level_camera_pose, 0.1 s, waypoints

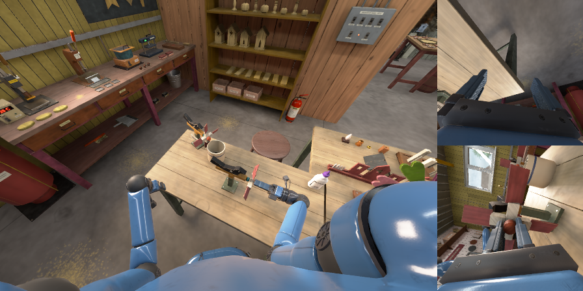R 201 716 352, -90 -2 44, 15 92 36, 26. L -350 767 330, -9 96 28, -93 2 -36, 94. Base. Camera 877, 0 76 65, 100 0 0
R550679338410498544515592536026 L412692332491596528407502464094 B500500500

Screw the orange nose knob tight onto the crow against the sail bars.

R550679338410498544500600506036 L412692333491596528407502464094 B501500500
